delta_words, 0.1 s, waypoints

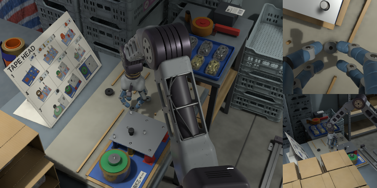R -37 1094 1011, 0 100 0, -99 0 14, 22, tips 19 -19 147, 18 19 147, -18 19 146, -18 -19 147. Base. Camera 1169, 0 72 69, 100 0 0

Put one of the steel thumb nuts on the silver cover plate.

R down 6 tipaway 0 open 1t500499500i500500500m500500500r500500500 B500500500
